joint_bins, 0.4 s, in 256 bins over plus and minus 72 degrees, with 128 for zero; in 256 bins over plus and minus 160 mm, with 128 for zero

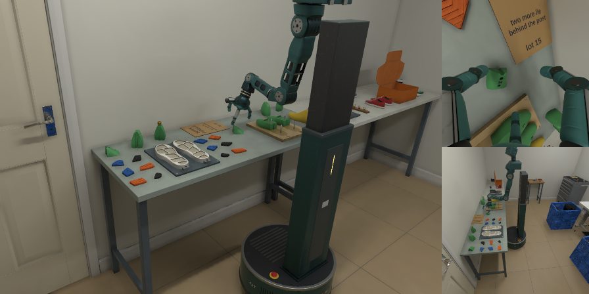R joints 3 7 95 27 -100 48, 491 22 100, 48 -7 -88, 51 -78 35, 118, tips 0 -61 152, 50 29 152, -72 41 153. Torso joints 827. Base. Camera -966 1275 776, 71 -56 -42, -61 -79 3

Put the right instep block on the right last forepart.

122 136 112 129 132 146 203 128 128 128 128 128 128 128 128 128 128 128 128 128
